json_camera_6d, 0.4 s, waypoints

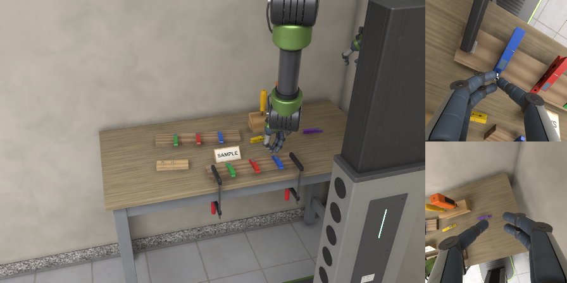R 578 -327 1775, -8 47 88, 100 1 8, 25, tips 0 -22 145, 12 20 146, -12 21 146. L 251 30 1780, 4 84 55, -81 34 -47, 0, tips 0 9 145, 12 -9 147, -12 -5 145. Base. Camera 1038, -1 -85 -53
{"right": {"position": [0.578, -0.327, 1.775], "rotation": [-0.028, -0.882, 0.470, 0.997, 0.011, 0.079], "gripper": 0.025, "thumb": [0.000, -0.022, 0.145], "index": [0.012, 0.020, 0.146], "middle": [-0.012, 0.021, 0.146]}, "left": {"position": [0.251, 0.030, 1.780], "rotation": [0.585, 0.425, -0.691, -0.810, 0.344, -0.474], "gripper": 0.000, "thumb": [0.000, 0.009, 0.145], "index": [0.012, -0.009, 0.147], "middle": [-0.012, -0.005, 0.145]}, "base": [0.000, 0.000, 0.000]}

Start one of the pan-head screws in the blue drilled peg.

{"right": {"position": [0.578, -0.327, 1.775], "rotation": [-0.028, -0.882, 0.470, 0.997, 0.010, 0.079], "gripper": 0.025, "thumb": [0.000, -0.022, 0.145], "index": [0.012, 0.019, 0.146], "middle": [-0.012, 0.020, 0.146]}, "left": {"position": [0.251, 0.038, 1.785], "rotation": [0.585, 0.425, -0.690, -0.810, 0.345, -0.475], "gripper": 0.000, "thumb": [0.000, 0.005, 0.143], "index": [0.012, -0.003, 0.145], "middle": [-0.012, -0.004, 0.145]}, "base": [0.000, 0.000, -0.001]}
